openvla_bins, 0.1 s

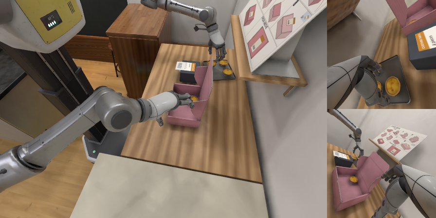R 35 9 536, 35 39 85, 79 -61 -6, 104, tips 9 -10 133, 25 113 135, 6 113 135, -12 113 131. L 319 -335 944, 16 53 84, -43 -72 54, 67, tips 12 -9 134, 25 -93 136, 7 -93 135, -12 -93 131. Base. Camera 1478, -3 -58 -81

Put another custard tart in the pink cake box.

128 128 128 128 128 128 255 128 128 128 128 128 128 128 128 128 128 128 128 126 133 134 127 129 129 184 128 128 128 128 128 128 128 128 128 128 128 128 128 128 128
